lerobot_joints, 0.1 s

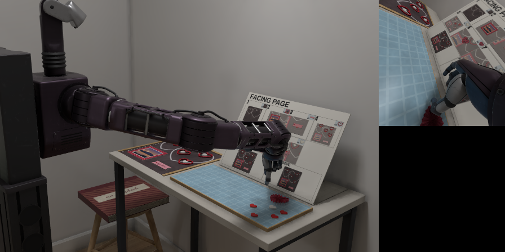R joints 76 70 -84 64 119 -57 -56, 519 -432 58, 0 1 -100, 79 62 0, 41, tips 13 3 97, 13 75 99, 5 37 62, -8 34 55, -18 33 50. Torso joints 597. Base. Camera -481 -1122 564, 67 69 -27, 72 -69 1
{"j1.pos": 75.5, "j2.pos": 70.5, "j3.pos": -84.0, "j4.pos": 64.3, "j5.pos": 119.4, "j6.pos": -56.5, "j7.pos": -55.8, "grip.pos": 50, "thumb_x.pos": 12.7, "thumb_y.pos": 3.0, "thumb_z.pos": 97.5, "index_x.pos": 12.6, "index_y.pos": 75.3, "index_z.pos": 98.7, "middle_x.pos": 5.2, "middle_y.pos": 37.0, "middle_z.pos": 62.0, "ring_x.pos": -8.2, "ring_y.pos": 33.7, "ring_z.pos": 55.4, "little_x.pos": -17.5, "little_y.pos": 32.8, "little_z.pos": 49.6, "t1.pos": 596.8, "forward.pos": 0.0, "left.pos": 0.0, "turn_left.pos": 0.0}

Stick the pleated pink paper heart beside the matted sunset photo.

{"j1.pos": 74.5, "j2.pos": 67.2, "j3.pos": -81.2, "j4.pos": 49.4, "j5.pos": 122.7, "j6.pos": -63.8, "j7.pos": -66.7, "grip.pos": 51, "thumb_x.pos": 13.0, "thumb_y.pos": 3.0, "thumb_z.pos": 97.3, "index_x.pos": 12.6, "index_y.pos": 75.5, "index_z.pos": 98.7, "middle_x.pos": 5.2, "middle_y.pos": 37.0, "middle_z.pos": 62.1, "ring_x.pos": -8.3, "ring_y.pos": 34.1, "ring_z.pos": 55.3, "little_x.pos": -18.1, "little_y.pos": 32.9, "little_z.pos": 48.8, "t1.pos": 596.8, "forward.pos": 0.0, "left.pos": 0.0, "turn_left.pos": 0.0}
